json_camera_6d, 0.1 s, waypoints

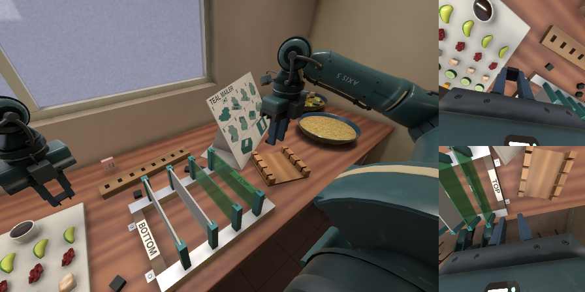R 154 -21 494, 0 81 58, 81 -34 48, 24. L -364 115 420, 0 81 59, 57 -48 67, 23. Base. Camera 492, 0 -81 -59
{"right": {"position": [0.154, -0.021, 0.494], "rotation": [-0.593, -0.469, 0.655, 0.805, -0.344, 0.483], "gripper": 0.024}, "left": {"position": [-0.364, 0.115, 0.420], "rotation": [-0.824, -0.336, 0.456, 0.566, -0.483, 0.667], "gripper": 0.023}, "base": [0.000, 0.000, 0.000]}

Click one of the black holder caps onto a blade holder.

{"right": {"position": [0.153, -0.022, 0.493], "rotation": [-0.597, -0.473, 0.648, 0.803, -0.351, 0.483], "gripper": 0.024}, "left": {"position": [-0.314, 0.089, 0.438], "rotation": [-0.760, -0.390, 0.519, 0.649, -0.451, 0.612], "gripper": 0.000}, "base": [0.000, 0.000, -0.001]}
